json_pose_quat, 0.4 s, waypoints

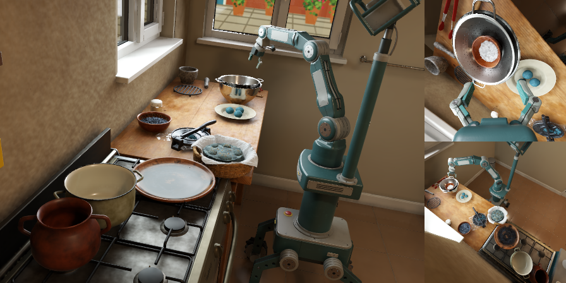R 448 -457 257, 22 -24 -95, -65 69 -32, 70. Base. Camera 352 1783 802, 11 -90 -43, -98 -17 10
{"arm": {"position": [0.448, -0.457, 0.257], "rotation": [0.060, -0.366, 0.916, -0.153], "gripper": 0.070}, "base": [0.000, 0.000, 0.000]}

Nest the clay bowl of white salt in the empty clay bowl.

{"arm": {"position": [0.448, -0.457, 0.260], "rotation": [0.061, -0.370, 0.914, -0.152]}, "base": [0.000, 0.001, 0.000]}
